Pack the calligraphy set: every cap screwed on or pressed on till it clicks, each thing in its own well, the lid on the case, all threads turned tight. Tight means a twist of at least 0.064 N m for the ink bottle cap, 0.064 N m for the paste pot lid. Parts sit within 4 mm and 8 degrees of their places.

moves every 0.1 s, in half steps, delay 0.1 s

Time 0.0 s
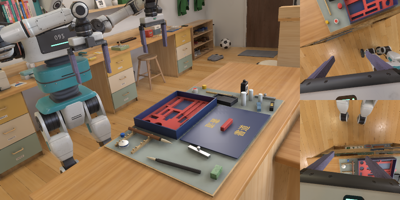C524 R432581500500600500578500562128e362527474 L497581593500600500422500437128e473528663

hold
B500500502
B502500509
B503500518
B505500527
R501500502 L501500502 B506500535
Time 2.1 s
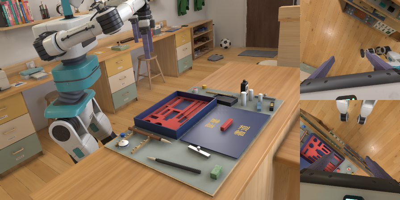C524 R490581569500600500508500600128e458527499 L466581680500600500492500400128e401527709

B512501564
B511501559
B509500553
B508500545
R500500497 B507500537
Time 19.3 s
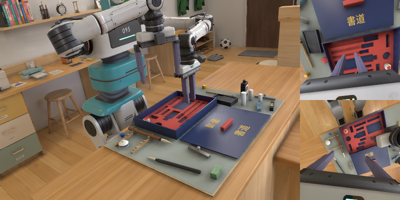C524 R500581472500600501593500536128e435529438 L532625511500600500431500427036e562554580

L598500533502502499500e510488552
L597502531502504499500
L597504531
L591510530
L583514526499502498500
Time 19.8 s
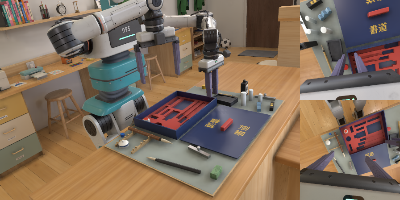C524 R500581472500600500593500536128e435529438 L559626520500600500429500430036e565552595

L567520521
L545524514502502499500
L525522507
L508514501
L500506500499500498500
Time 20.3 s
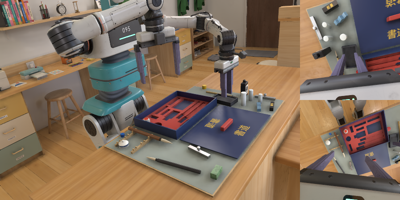C524 R500581472500600500593500536128e435529438 L575631525500600500428500431036e565555599

hold
L500502500
hold
L500500500
hold
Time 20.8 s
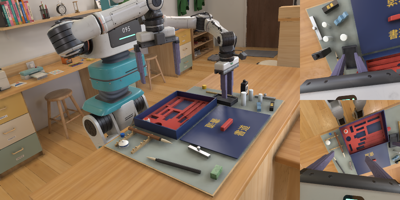C524 R500581472500600500593500536128e435529438 L575632525500600500428500431036e565555599

hold
L500500500500500500540
L498500501500500500540
L497502502500500500540
L495502504500500500540
L495502504500500500540
L495504504500500500526
L494504505
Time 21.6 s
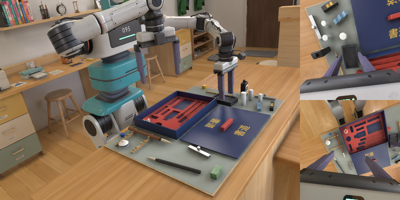C524 R500581472500600500593500536128e435529438 L574632526500600500428500431076e565555600

L494504505
L494502505
L495504506
L495508506
L495514504
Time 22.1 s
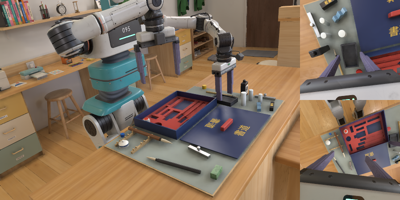C524 R500581472500600500593500536128e435529438 L572633527500600500428500431081e565555601

L497516502
L498516501e500498497
L500512500500502500500
L499506498
hold
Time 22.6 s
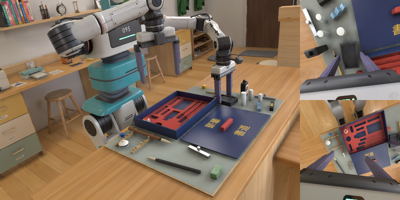C524 R500581472500600500593500536128e435529438 L572637528500600500428500431081e565556601

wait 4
R500500500500500500460 L500500500500500500460
R500500500500500500460 L500500500500500500460
R500500500500500500460 L500500500500500500460
R500500500500500500460
R500500500500500500460
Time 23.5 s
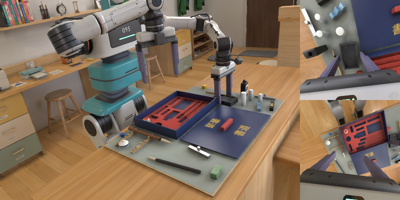C524 R500581472500600500593500536105e435529438 L571637528500600500427500431081e564556601

R500500500500500500468 L500500500500500500460
L500500500500500500490
L500500500500500500490
L500500500500500500490
hold
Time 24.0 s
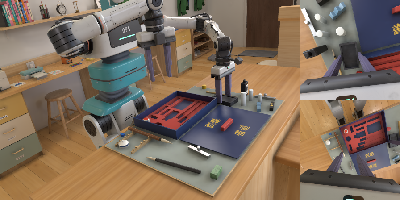C524 R500581472500600500593500536056e435529438 L571637528500600500427500431065e564556601

R496504498 L500496500
R486512495500496500500 L500486500
R473524490501492502500 L500468500
R458538486502486503500 L497450500500502500500
R443552482504482505500 L492444499500508500500
R433562479505478504500e434532481 L484446499500514500500
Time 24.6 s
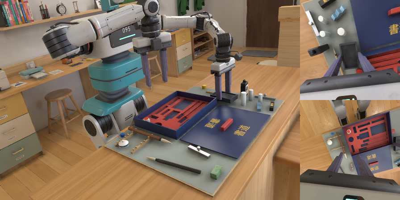C524 R495586470499600501591501542056e430532436 L571632528500600500427500432065e565554602

R431570476505476504500e425534483 L473458500500522500500
R431572476506478505500 L466474500500528500500
R432574478506478505500 L461488501500532500500
R433576479505478504500 L460496499500536500500
R436578480505480504500 L457498499501536502500
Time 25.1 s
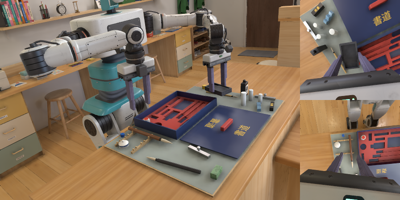C524 R476605464494600506580501560056e410542432 L564623528500600500414500450065e565550603

R438578479505480504500 L457498499501536502500
R441574481505482504500 L457498499500536500500
R449566485504484502500 L457498499500536500500
R462552488502488503500 L458498501500536500500
R476534490501492502500 L458498501500536500500
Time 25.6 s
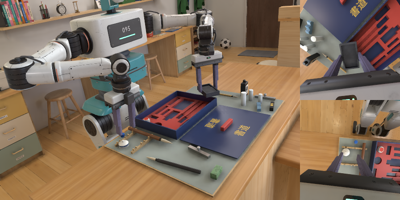C524 R460626459490599509567500574056e394551434 L552622528500600500402500483065e565551601

R486518495 L458500501500534500500e500496490
L457500499501534502500e501494487
L457498499501536502500e501496487
L458498501500536500500e499498486
L458496501500536500500
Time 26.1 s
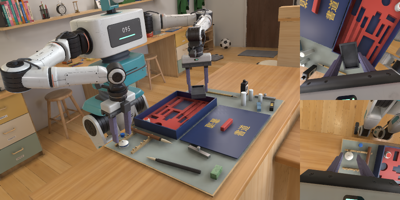C524 R456631458489599510565500576056e391552435 L540623528500600501401500517065e565550598

L457498499498536501500
L457498499498536501500
L458500501500536500500
L461506501500532500500
L466516500501528502500
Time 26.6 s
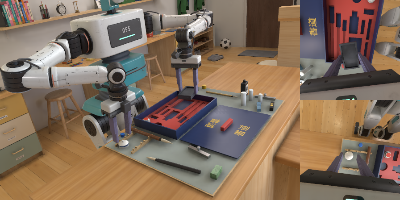C524 R456631458489599509565500576056e391552435 L529623528500600500413500550065e565551594

L474526499501522502500
L483536500500514500500
L490534500500506500500
L497526500
L500516500
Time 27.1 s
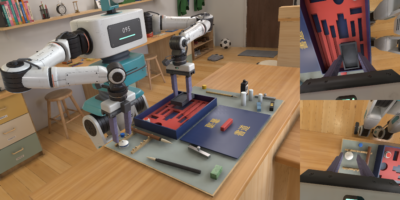C524 R456631458489599509565500576056e391552435 L522631528500600500423500564065e564555590

hold
hold
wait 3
R499502498 L502498499499502498500
L503500500
R499504498e500496500 L501502502
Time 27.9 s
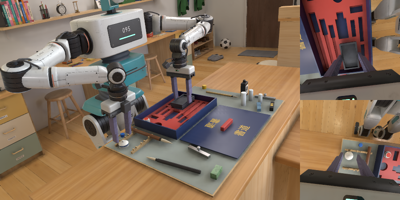C524 R456631458489599509565500576056e391552435 L523633528500600500424500564065e563556590

R500508497e502494499 L500506500
R499514496500498500500 L500510500
R498518497 L498512501
R497520500 L500508500
R500520500 L500506500
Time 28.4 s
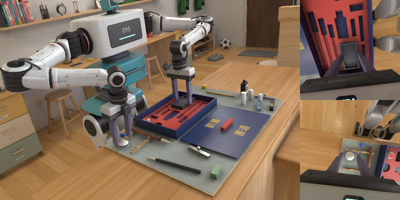C524 R456634457489599509564500577056e392552434 L523635528501600500424500565065e563558590

R502514499
R500508500
hold
hold
hold
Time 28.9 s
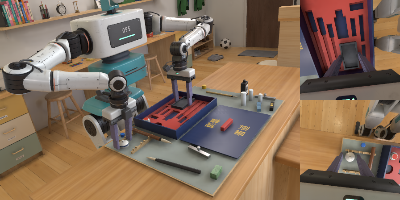C524 R456637457489599509564500577056e392553434 L523636528501600500424500565065e563558590

hold
hold
R500500500500500500460 L500500500500500500510
R500500500500500500460 L500500500500500500504
R500500500500500500460
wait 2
R500500500500500500461
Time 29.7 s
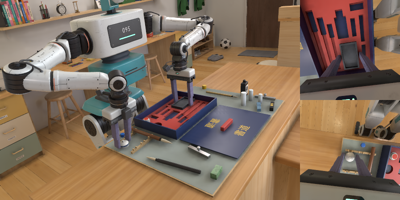C524 R456637457489599509564500577039e392553434 L523636528501600500424500565069e563558590

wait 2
R500494500 L500498500
R500486500 L500494500
R505474504 L500488500
R513464511 L502480499e503482500
R526460523501500502500 L512474499500502500500
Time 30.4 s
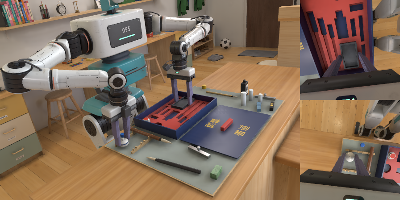C524 R456634457489599509564500577038e392552434 L523635528501600500424500565069e563557590

R543462535 L527472500502504499500
R557468548 L552472500502506499500
R566474556 L575474497502508499500
R572480561 L591476496502508496500
R573488563 L602478495502510496500
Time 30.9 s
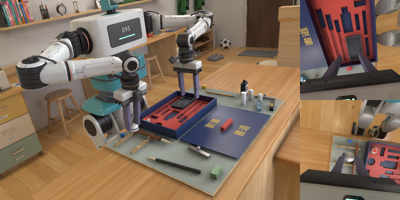C524 R469625468488599510564500577038e408551432 L534627527501600501427501568069e565552594

R570496558e593496512 L608478496502512496500
R563504553 L608480496504512495500
R551514542 L606480497504510495500e501482504
R534526530 L606480497502510493500e499484496
R520532517 L606480497502512493500e501488492
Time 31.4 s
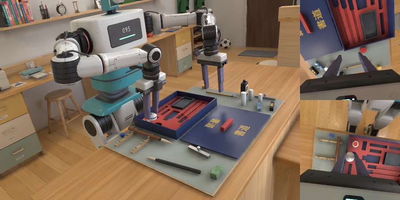C524 R487625483488599510564501577038e432551436 L563622526505600503434501575069e565548598

R509534506 L607480494504512495500e500492483
R501528502 L607482494502512496500e498488477
R500520500 L607484494502512496500
R500510500 L607490494502512493500
L604502494502512493500
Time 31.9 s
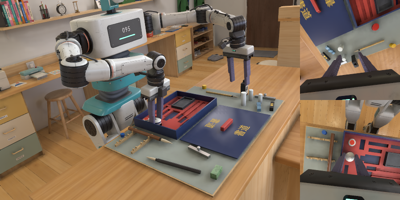C524 R489632485488599510564500577038e435555437 L592616525508600505443500582069e565545593

L595520495504510495500
L582538494504508495500
L564550496501508494500
R500500500 L542554497
L523548498500502497500
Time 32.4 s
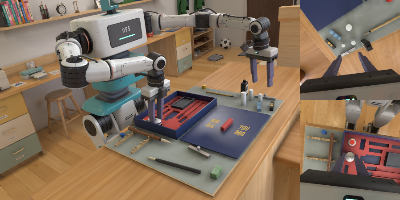C524 R489633485488599510564500577038e435556437 L616623524512599507450500587069e561550577

L508534497
L500518497
L500508500
hold
hold
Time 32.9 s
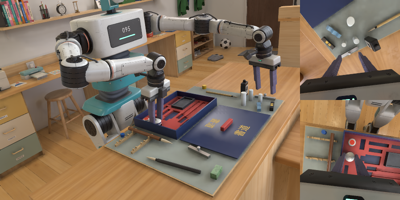C524 R489633485488599510564500577038e435556437 L619630524513599507451500587069e559554573

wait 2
L499502498500500500460
R500502500 L499502498500500500460
R502504499 L499504498500500500460
R500506500 L498508497499500498465
R500508500 L498514497
